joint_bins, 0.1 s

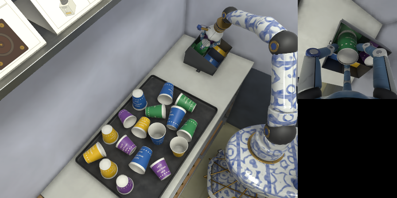R joints 78 33 20 80 3 49 53, 368 -523 169, 35 -19 -92, -46 -89 1, 52, tips 0 -34 146, 29 17 147, -30 17 146. Torso joints 460. Base. Camera 439 492 1111, 16 -54 -83, -98 -17 -7

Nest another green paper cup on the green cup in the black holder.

128 128 128 128 128 128 128 96 128 127 128 129 129 128 126 128 128 128 128 128 128
